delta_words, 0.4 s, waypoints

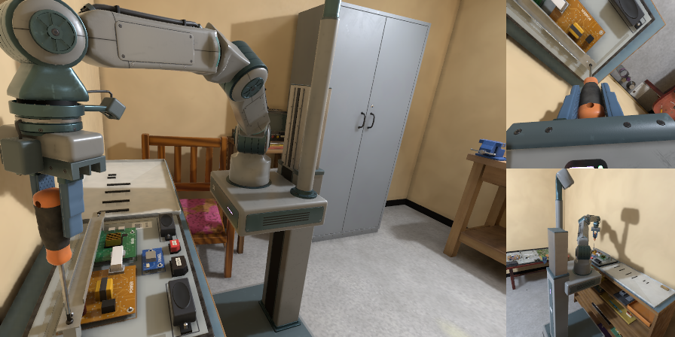R -232 194 319, -1 100 -3, 95 -1 -31, 31. Base. Camera 417, 3 30 95, 100 -9 0

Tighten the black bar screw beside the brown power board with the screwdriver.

R right 4 down 5 near 4 cw 55 close 9 B500500500
